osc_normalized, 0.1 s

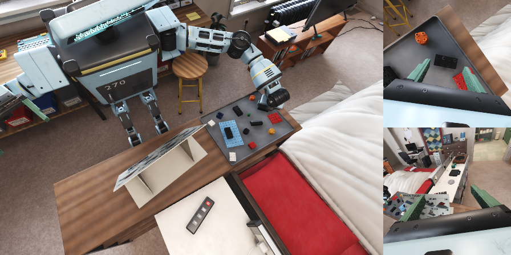R 387 -299 490, 86 39 -34, 42 -91 2, 110. L 453 656 61, -30 34 -89, 76 66 -1, 79. Base. Camera 775 -24 896, -42 24 -87, 48 88 1

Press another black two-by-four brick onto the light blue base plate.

[0.000, 0.000, 0.000, 0.000, 0.000, 0.000, -1.00, 0.000, 0.000, 0.000, 0.000, 0.000, 0.000, -0.44, 0.000, 0.000, 0.000]
